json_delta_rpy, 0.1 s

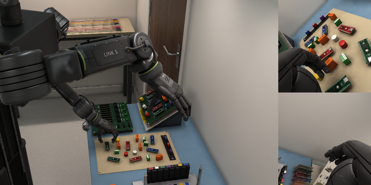R 560 -101 503, 0 0 -100, 100 0 0, 81, tips 13 -10 103, 18 89 104, 3 90 105, -11 90 102, -24 88 86. L 260 240 41, 0 0 -100, -92 -39 0, 39, tips 12 -14 105, 20 -66 106, 5 -65 105, -8 -34 55, -18 -33 50. Base. Camera 640 -829 1020, -19 82 -54, 97 24 3

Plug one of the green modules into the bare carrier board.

{"left": {"position": {"x": 0.0, "y": -0.1, "z": -7.5}, "grip": 0.42, "thumb": {"thumb_x": -0.3, "thumb_y": -4.3, "thumb_z": 0.0}, "index": {"index_x": 0.0, "index_y": 5.2, "index_z": 0.0}, "middle": {"middle_x": 0.0, "middle_y": 4.7, "middle_z": 0.0}}}
